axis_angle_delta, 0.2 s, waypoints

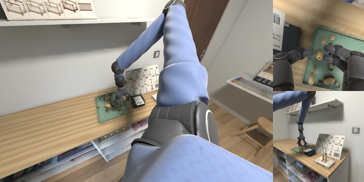R 526 -494 90, 0 -2 -100, 33 95 -2, 23, tips 0 -23 159, 15 22 160, -15 22 160. Base. Head -56 40. Camera 102 -78 725, 43 -63 -65, -83 -56 0

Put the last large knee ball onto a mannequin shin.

position: 2.0 2.7 -2.3; rotation: 0.22 -0.10 -0.97 4.6; thumb: 0.0 -0.1 0.0; index: 0.0 0.0 0.0; middle: 0.0 -0.1 0.0
base: 0.0 0.0 0.0
head: 0.1 0.0
